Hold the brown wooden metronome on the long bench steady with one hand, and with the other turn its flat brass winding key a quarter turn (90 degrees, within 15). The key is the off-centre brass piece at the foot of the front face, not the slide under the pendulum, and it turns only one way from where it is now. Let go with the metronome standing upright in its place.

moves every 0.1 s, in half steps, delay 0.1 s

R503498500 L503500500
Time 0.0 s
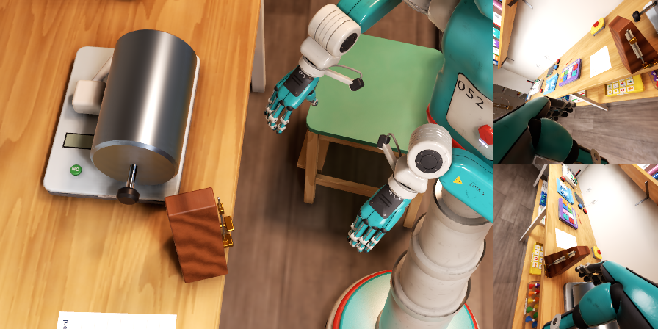C561 R506778427500600500422500438063t510492581i514569582m503570583r492570580l481569568e560735472 L533778378500600500578500562063t510508581i514431582m503430583r492430580l481431568e593756365

hold
Rr500493501l500499501
Ri501500500m501500500r500472496l501484505
Ri502500500r501461481l504464497
Rm501500500r502467465l505460479
Rm501500500r502485469l503475470
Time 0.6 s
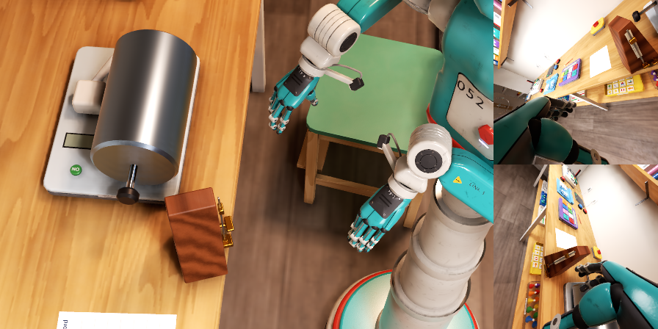C561 R506778427500600500422500438063t510492581i515569582m503570583r492542575l483550572e560735472 L533778378500600500578500562063t510508581i514431582m503430583r492430580l481431568e593756365

Rl501493477
Rl500500489
hold
Rr500500499l500501498 L498500501498504501500
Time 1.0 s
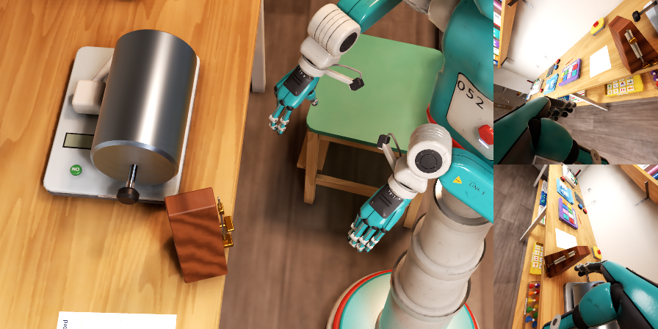C561 R506778427500600500422500438063t510492581i516569582m504570583r494527544l486525542e560735472 L533778378500600500578500562063t510508581i514431582m503430583r492430580l481431568e593756365

L491500505494512502500
L481502508491520505500
L472506510488528504500
L467506514485534504500
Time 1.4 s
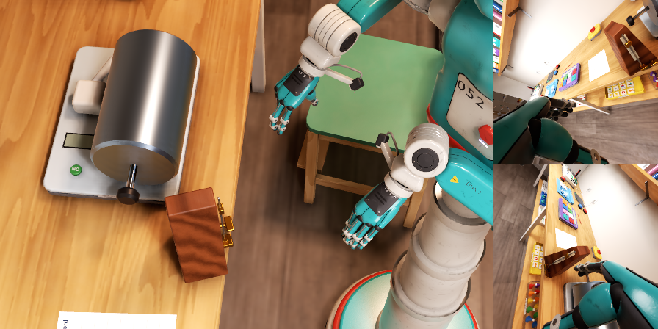C561 R506778427500600500422500438063t510492581i516569582m504570583r494527544l486526540e560735472 L530778379498600496583503556063t510508581i514431582m503430583r492430580l481431568e592755365

L467506514485536504500
L467508514487536506500
L467508514487534506500
L467506514485534507500
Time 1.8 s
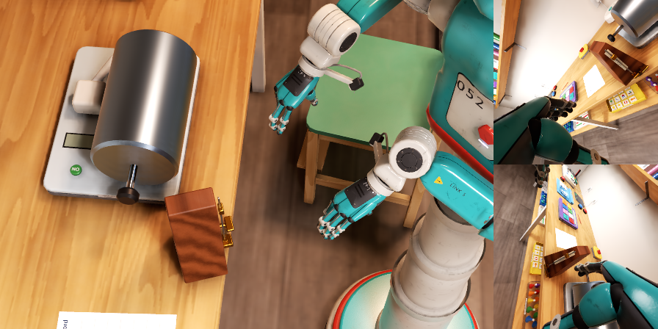C561 R506778427500600500422500438063t510492581i516569582m504570583r494527544l486526540e560735472 L522780382493599487594511532063t510508581i514431582m503430583r492430580l481431568e586754363

L469506515485536507500
L469506515487536506500
L467506514487534506500
L467508514484534505500
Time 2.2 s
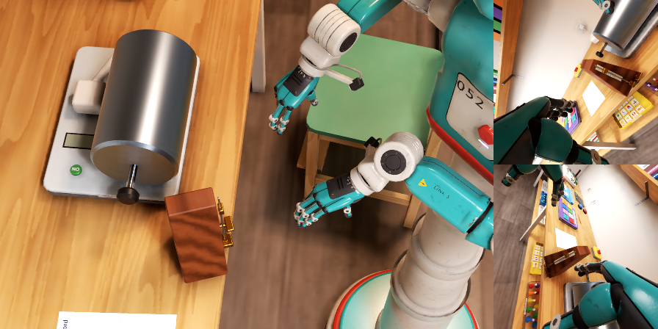C561 R506778427500600500422500438063t510492581i516569582m504570583r494527544l486526540e561735472 L515781385484596479598517505063t510508581i514431582m503430583r492430580l481431568e581753361

L467508514484534505500
L467506514487536506500
L467506514487536506500e466482489
L469506512487534506500e464480493
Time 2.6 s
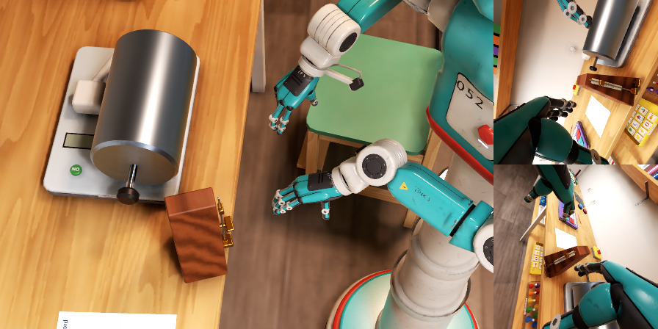C561 R506778427500600500422500438063t510492581i516569582m504570583r494527544l486526540e561735472 L506783388474593473595520477063t510508581i514431582m503430583r492430580l481431568e575750360

L469508512485534504500
L467506514485534507500
L467506514485534507500
L469506512485536504500
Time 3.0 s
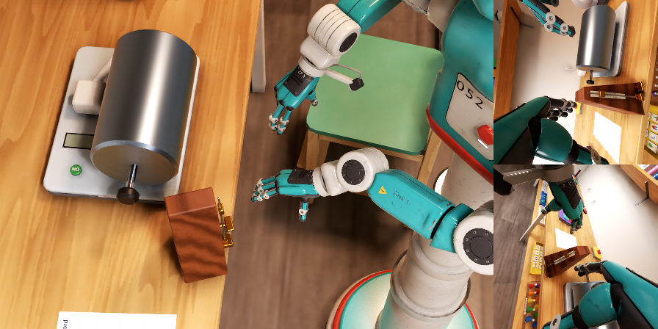C561 R506778427500600500422500438063t510492581i516569582m504570583r494527544l486526540e561735472 L498785391463589471585520452063t510508581i514431582m503430583r492430580l481431568e567746359

L469506512485536504500
L473506511488530504500
L481504508491522505500
L491500505495512504500
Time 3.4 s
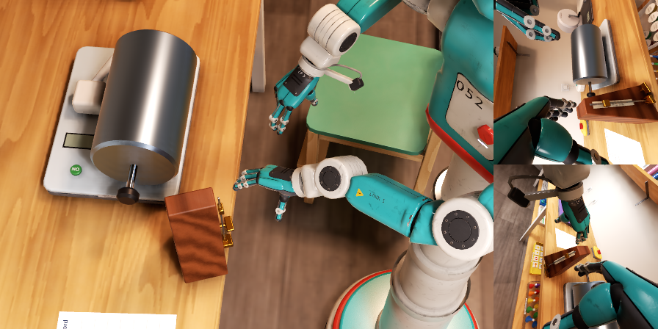C561 R506778427500600500422500438063t510492581i516569582m504570583r494527544l486526540e561735472 L491786394453584473570516430063t510508581i514431582m503430583r492430580l481431568e560741361

L498498501498506501500
hold
hold
L503500500
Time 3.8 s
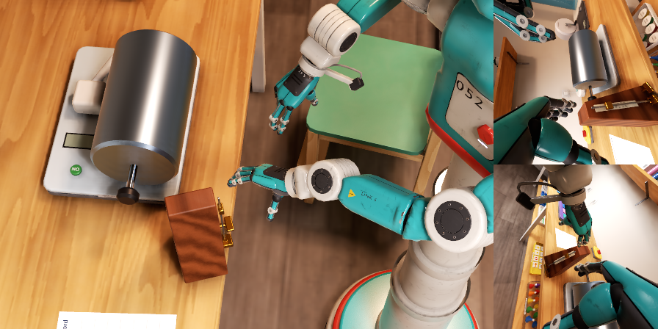C561 R506778427500600500422500438063t510492581i516569582m504570583r494527544l486526540e561735472 L489787395451583474565515425063t510508581i514431582m503430583r492430580l481431568e558739362

hold
L503498500
R504502499
R503504497
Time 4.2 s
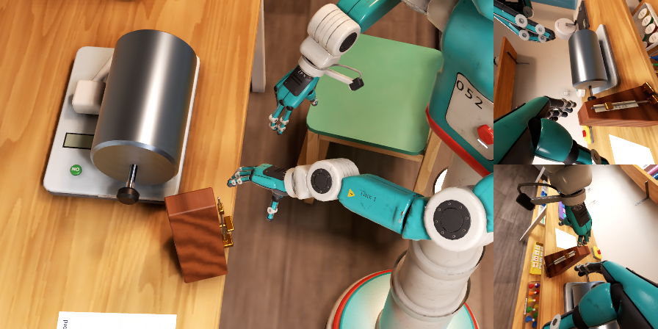C561 R506778427500600500422500438063t510492581i516569582m504570583r494527544l486526540e561735472 L489787395451583474565515425063t510508581i514431582m503430583r492430580l481431568e558739362

R502506499e496508501 Le497504493
R503508500e497512503 L504498499
R504510499e497512503 Le497510490
R504514499e497514503 Le495510491
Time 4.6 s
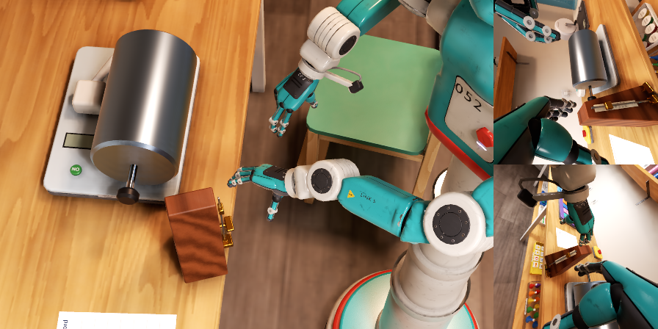C561 R506780427500600500422500438063t510492581i516569582m504570583r494527544l486526540e561736472 L489787394451583474565515425063t510508581i514431582m503430583r492430580l481431568e558740361

R503518500e496518501 Le495512491
R503520500e497520500 L503496500e496514488
R503522500e497522500 Le496514488
R503526500e496526501 Le494516487
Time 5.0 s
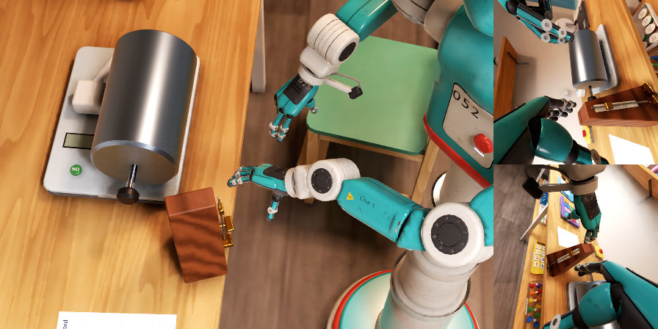C561 R506783427500600500422500438063t510492581i516569582m504570583r494527544l486526540e560740472 L489787395451583474565515425063t510508581i514431582m503430583r492430580l481431568e557743358

R503528500e496528501 Le494518487
R504528499e496530501 Le493520485
R504530499e497532500 Le491520486
R503534500e497534500 Le491520486
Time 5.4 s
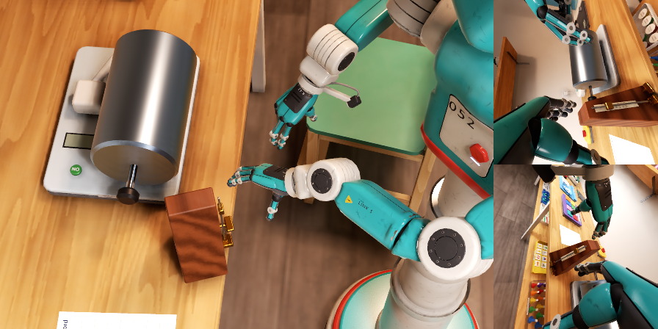C561 R506790427500600500422500438063t510492581i516569582m504570583r494527544l486526540e560746472 L489787395451583474565515425063t510508581i514431582m503430583r492430580l481431568e556747355

R503536500e496536501 Le491522486
R503538500e496538501 Le490524488
R503540500e497540500 Le490524488
R503540500e497540500 Le488524489
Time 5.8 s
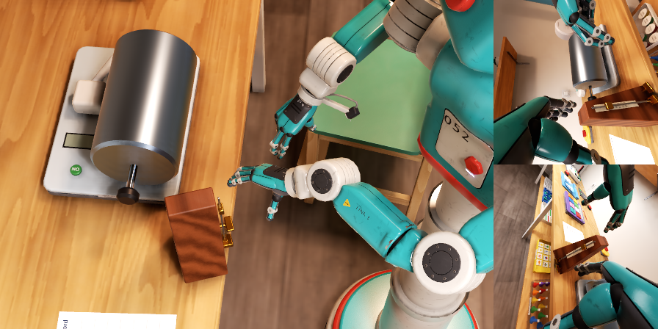C561 R506799427500600500422500438063t510492581i516569582m504570583r494527544l486526540e560753472 L489787395451583474565515425063t510508581i514431582m503430583r492430580l481431568e555752352

R503542497e497542500 Le490524490
R503542497e497542500 Le490522490
R503544500e497540500 Le488522492
R503546500e497540500 Le489522493
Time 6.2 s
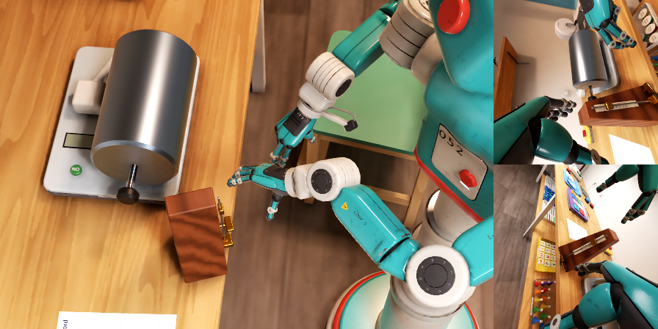C561 R506808427500600500422500438063t510492581i516569582m504570583r494527544l486526540e560762472 L489786395451583474565515425063t510508581i514431582m503430583r492430580l481431568e553757350

R503546500e496540498 Le489522493
R503546500e496542498 Le489522493
R503544500e497542500 Le488522494
R503542500e497542500 Le489522496
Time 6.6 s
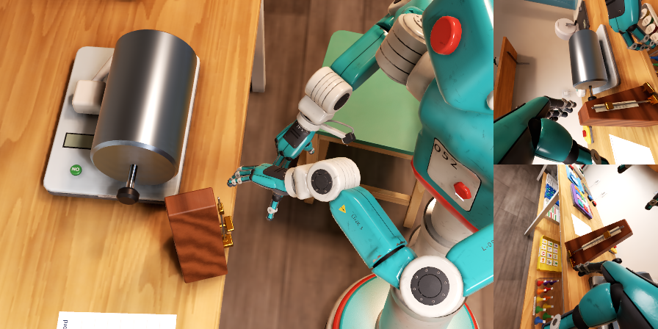C561 R506819427500600500422500438063t510492581i516569582m504570583r494527544l486526540e560771472 L489787395451583474565515425063t510508581i514431582m503430583r492430580l481431568e550762348

R504540499e497540500 Le489520496
R503540497e497540500 Le487520497
R502540499e496540498 Le489520499
R503538500e497538500 Le489520499
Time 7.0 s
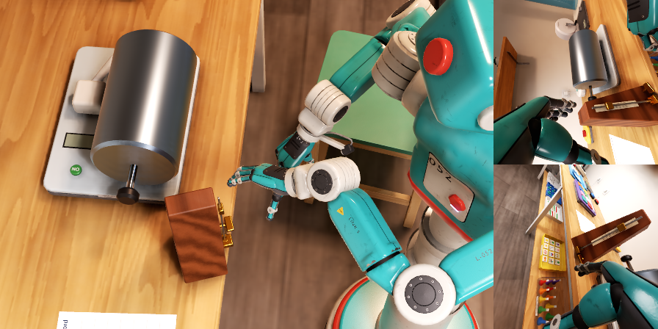C561 R506828427500600500422500438063t510492581i516569582m504570583r494527544l486526540e560779472 L489787395451583474565515425063t510508581i514431582m503430583r492430580l481431568e548766347

R503540500e497538500 Le489520499
R503540500e496540501 Le489520499
R503540500e496540501 Le490520500
R503540500e497540500 Le488520502
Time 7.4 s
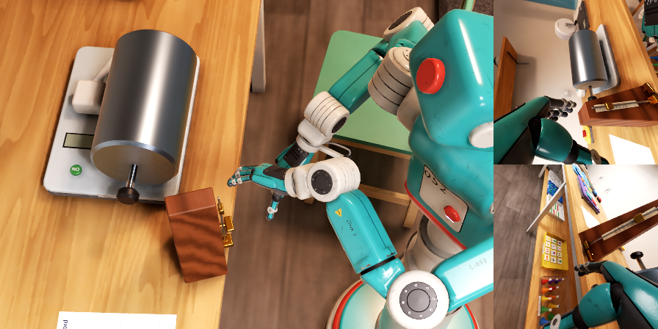C561 R506837427500600500422500438063t510492581i516569582m504570583r494527544l486526540e560788472 L489787395451583474565515425063t510508581i514431582m503430583r492430580l481431568e546771346

R502540499e496540498 Le488520502
R502540499e496540498 Le491518502
R503538500e496536501 Le491518502
R503534500e496536501 Le490518503
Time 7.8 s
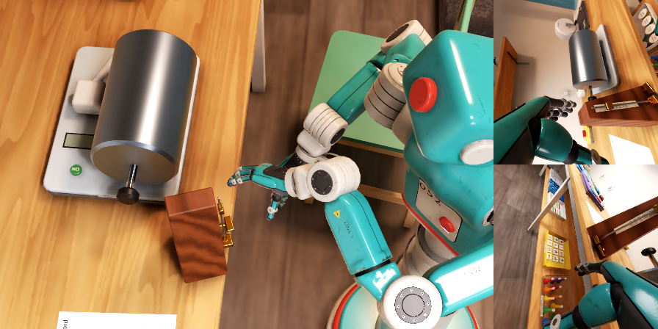C561 R506845427500600500422500438063t510492581i516569582m504570583r494527544l486526540e560796471 L489786395451583474565515425063t510508581i514431582m503430583r492430580l481431568e544775346

R503532500e496536501 Le490518503
R503530500e497534500 Le493516503
R503528500e497530500 Le493514503
R503526500e497526500 Le495512504
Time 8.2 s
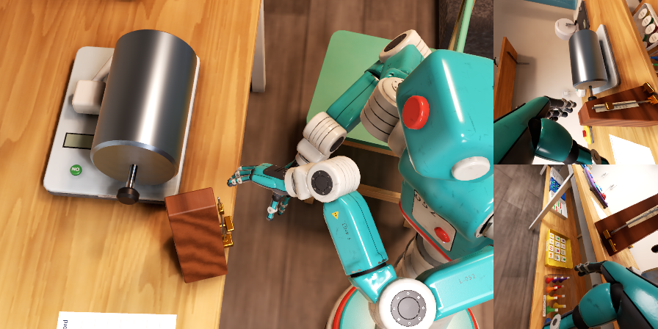C561 R506852427500600500422500438063t510492581i516569582m504570583r494527544l486526540e560803472 L489786395451583474565515425063t510508581i514431582m503430583r492430580l481431568e542778347

R503524500e494522499 Le495512504
R503522500e494520499 Le495510504
R502518499e496520498 Le497508503
R502514499e496516498 Le497508503
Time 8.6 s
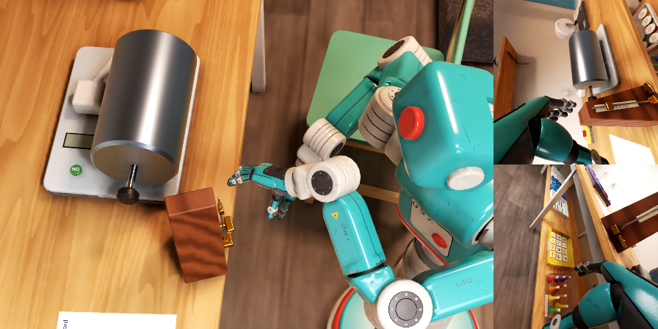C561 R507858427500600500422500438063t510492581i516569582m504570583r494527544l486526540e559808472 L489786395451583474565515425063t510508581i514431582m503430583r492430580l481431568e541781348

R503512500e496514501 Le497508503
R503512500 L503502500
R503508500
R503504500
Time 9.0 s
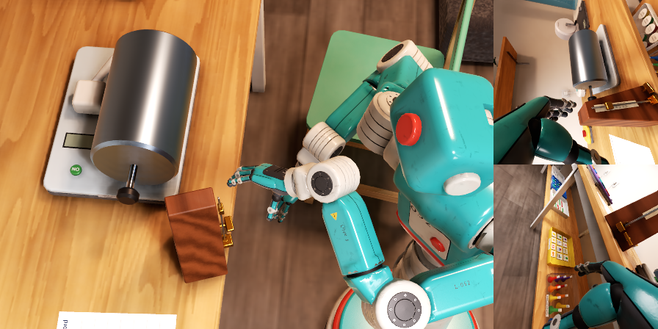C561 R506860427500600500422500438063t510492581i516569582m504570583r494527544l486526540e559811472 L489787395451583474565515425063t510508581i514431582m503430583r492430580l481431568e540782348

L504500499
hold
hold
R500494497498502507500t500507501i500495501m500494500 L503500500497502503500
R496490495494504515500t500514501i500486501m500488500 L501502502497504505500e500496497
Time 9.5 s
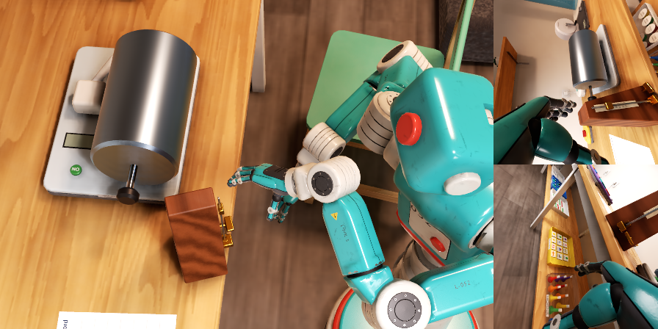C561 R507861427500600500422500438063t510492581i516569582m504570583r494527544l486526540e559811471 L489787395451583474565515425063t510508581i514431582m503430583r492430580l481431568e540782348

R495484491489508524500t500513500m500488500 L500504503493506508500
R493480488486510530500t500510500i500490500m500488500 L497504505490508510500e503490495
R491480486484510534500t500511500i500491500m500488500 L497504505490512513500e505486491
R491480486484510534500t500508500i500490500m500489500 L497508505489512514500e505486491
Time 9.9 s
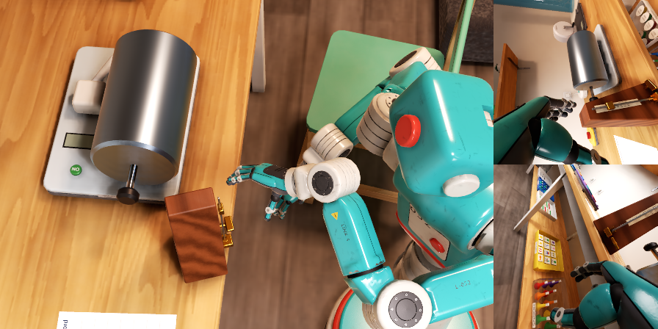C561 R505858425487599495420486441042t510506582i516556583m504558583r494527544l486526540e566812468 L488787395446580472562515423063t510508581i514431582m503430583r492430580l481431568e541781347

R490480488484510534500t500506500i500494500m500495500 L495508507487512516500e507488492
R490480488484510534500t500506499i499495499m500497499 L495506507487512516500e505480493
R491480486484510534500t501519494i499490497m500492497r500500499l500500499 L495508507489512514500e505484493
R491480486482510532500t500501500i500499500m500499500r499500500 L495508507489512514500e505482496
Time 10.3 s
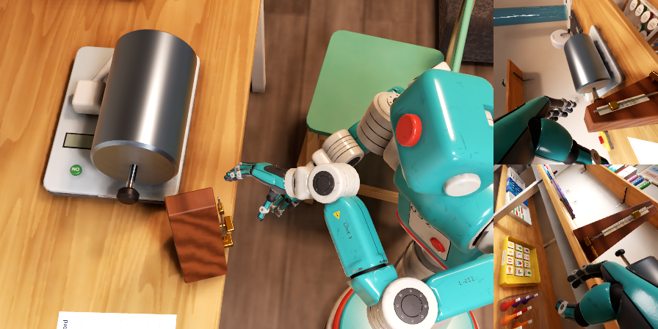C561 R501853422459590484424457452021t510515582i516546583m504547583r494527544l486526540e574815461 L486789397434569471552513415063t510508581i514431582m503430583r492430580l481431568e542777345

R490480488484510534500 L495508507489512514500e505484496
R490480488484510534500r500500501 L495506507489512514500e502494499
R491480486485510533500i500502500 L495506507489514514500e498504501
R491482486485510533500l501500500e500520474 L495508507487514516500
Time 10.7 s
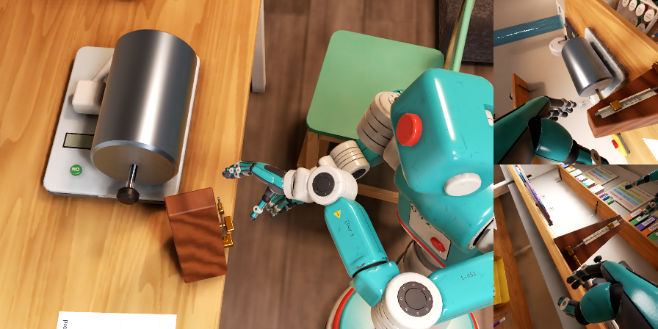C561 R498849419437575478434434464017t510518582i516545583m504545583r493527544l486526539e578818454 L484790398425559471543511410063t510508581i514431582m503430583r492430580l481431568e542774345

R491482486484510534500t500499500e492520483 L495508504487512516500
R490482488484510534500e486522486 L495506507489512514500
R489480486484510534500e481524490 L495508507489512514500
R490480485484510534500e474524493 L495508507487512516500
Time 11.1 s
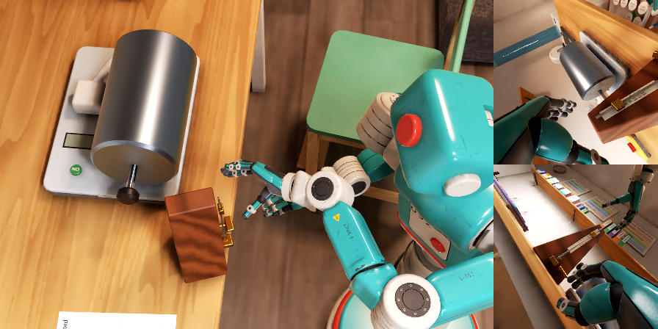C561 R495844416419554476451416477019t510516582i516546583m504545583r494527544l486526539e577822449 L482792399416548474533507406063t510508581i514431582m503430583r492430580l481431568e542776345

R490482485482510532500e469524497 L497506505489510514500
R490482488484508531500e466524496 L497504505489510512500
R491486489489506524500e471520496 L498504504493508508500
R495490491493506516500e476514496 L500502500497504505500
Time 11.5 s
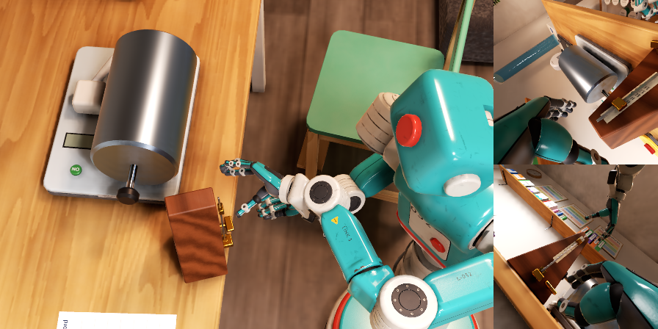C561 R492840413407530477471405491020t510516582i516546583m504545583r494527544l486526539e571827448 L481793401410537478524501403063t510508581i514431582m503430583r492430580l481431568e542777345

R499494496496504511500e484508500 L502500499498502504500
R502496499
hold
hold
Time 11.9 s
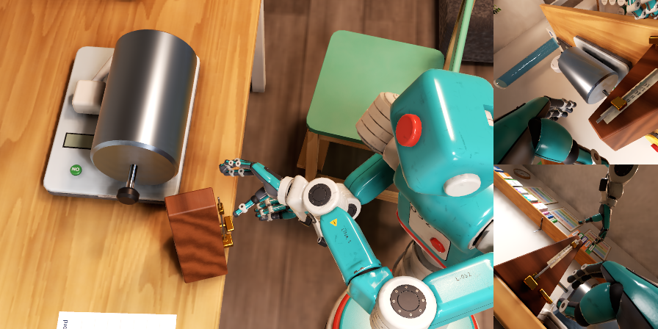C561 R491838412405521479480402495020t510516582i516546583m504545583r494527544l486526539e568829448 L480793401408534479522500402063t510508581i514431582m503430583r492430580l481431568e542778345

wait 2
R503498500498500501500
R504498499 L506498501
hold
L504498499
hold
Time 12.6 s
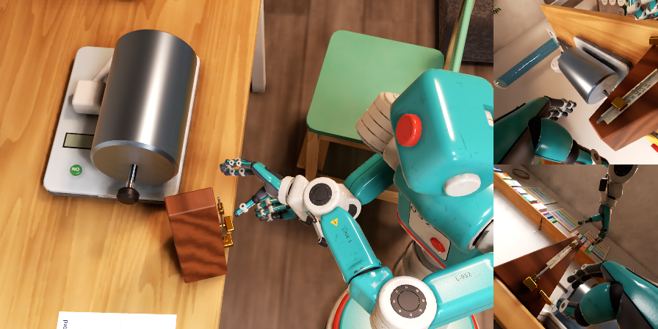C561 R491838412405520478480402496020t510516582i516546583m504545583r494527544l486526539e568829448 L481793401408534479522500403063t510508581i514431582m503430583r492430580l481431568e542778345

hold
R497500500e488504504 L496502498t500495501i500504501m500505500r500505500l500503502
R490502498e481508505 L487504497i500505501
R481506495e473512504 L477508493t500494500i500506500m500505500r500505500l500504502
R474508493e464514503 L468512492t500496500i500504500m500505500r500505500l500504502
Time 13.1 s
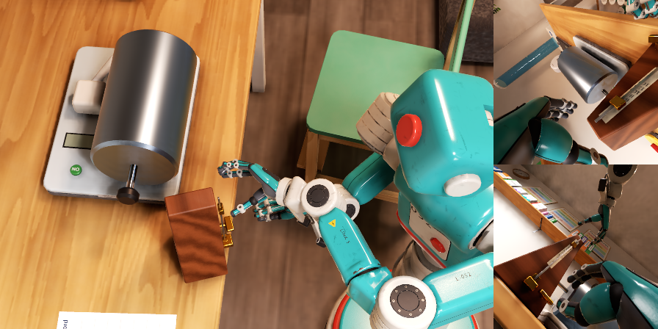C561 R490838412405520478480402496020t510516582i516546583m504545583r494527544l486526539e566829449 L479794401408534479522500402060t510504582i514434583m503434583r492434580l481434569e542778345

R469510494e460514502 L464514493500502500500t500496500i500504500m500505500r500505500
R469508494e460512502 L465512492t500495500i500505500m500505500r500505500l500503501
R474506493502500499500e466510499 L474510493t500495500m500505500r500505500l500504501
R479502494e473508499 L483506495t500496500i500504500m500505500r500505500
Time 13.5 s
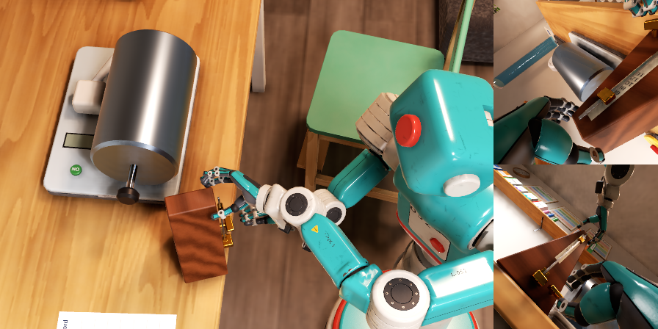C561 R483841410405520478480402496020t510516582i516546583m504545583r494527544l486526539e558832450 L471797399408534480521500402048t510498582i514440583m503440583r492440580l481438571e540780348

R483500495e479506496 L493502498t500495500i500504500m500505500r500505500l500508501
R487500497e484506493 Li500499500m500505500r500505500
R490500498e488504494 Lt500496500i500499500m500503500r500505500l500506500
R495498497e491504495 Lt500496500m500499500r500505500l500505500
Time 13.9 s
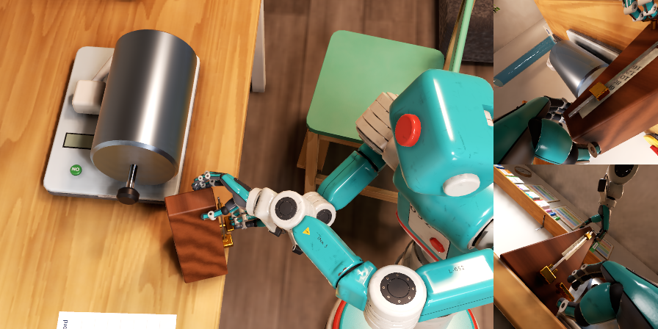C561 R479841409405521479479402495020t510516582i516546583m504545583r494527544l486526539e554833449 L468798399408534480521500402039t510493582i514443583m503445583r492446580l481446572e540780349

Re495502497 Lt500496500r500505500l500505500
Li500502500m500502500r500499500l500499500
Lt501489498i500507500m500506499r500498500
Lt501482496i500511500m500508499
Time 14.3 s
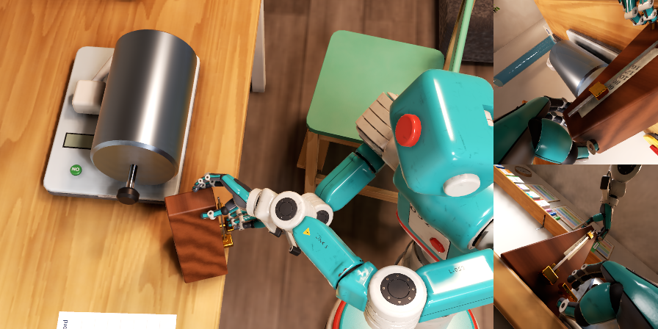C561 R478841409405521479479402495020t510516582i516546583m504545583r494527544l486526539e553833449 L468798399408534480521500402038t510491582i514442583m503444583r492451580l481451572e540780349

Rt500505500i500495500m500495500 Lt501482496
R500498500498502501500 Lt502480495i500512499m500509498r500502500l501501500
R498498501t500505500i500495500m500495500
R498500501t500505500i500495500m500495500 Lm500510498
